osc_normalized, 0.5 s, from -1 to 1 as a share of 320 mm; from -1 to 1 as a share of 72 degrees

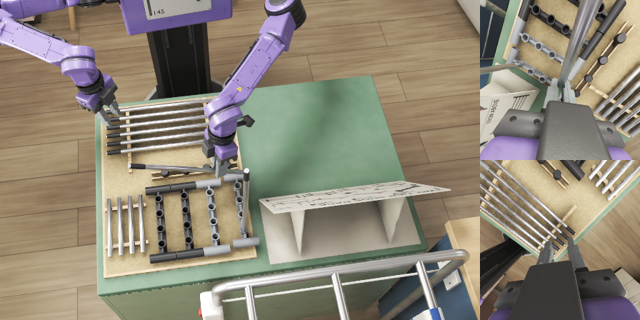R 445 -247 175, 14 15 -98, 73 -69 0, 30. L 649 8 129, 22 -13 -97, -95 -26 -18, 11. Base. Camera 1274 -91 1357, -46 12 -88, 23 97 1

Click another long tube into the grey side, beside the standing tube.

[0.000, 0.000, 0.000, 0.000, 0.000, 0.000, 0.36, 0.199, 0.089, 0.073, -0.428, -0.133, 0.171, 0.99, 0.000, 0.000, 0.000]
